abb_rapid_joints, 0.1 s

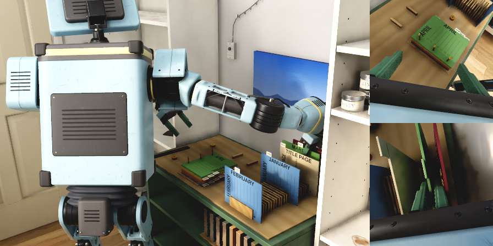R joints -43 62 57 66 -75 79 89, 174 -745 133, 32 26 -91, 63 -78 0, 13. L joints 83 -6 -86 74 -85 54 -44, 356 -246 177, -30 -65 -70, -91 41 1, 110. Torso joints 477. Base. Camera -1315 -407 817, 94 8 -34, 8 -100 -4
T_ROB_R: MoveAbsJ [-43.3,61.6,57.1,65.8,-75.3,78.5,88.6], vmax, fine, tool0;
T_ROB_R: g_MoveTo 13.2;
T_ROB_L: MoveAbsJ [82.5,-6.1,-85.6,74.4,-84.7,54.1,-44.5], vmax, fine, tool0;
T_ROB_L: g_MoveTo 110.0;
Set_torso [477.1];
Set_base [0.0,0.0,0.0];

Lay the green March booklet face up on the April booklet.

T_ROB_R: MoveAbsJ [-42.8,62.0,57.3,60.3,-74.6,80.3,83.8], vmax, fine, tool0;
T_ROB_R: g_MoveTo 12.2;
T_ROB_L: MoveAbsJ [82.5,-6.2,-85.6,74.4,-84.7,54.1,-44.4], vmax, fine, tool0;
Set_base [-0.1,0.1,0.0];
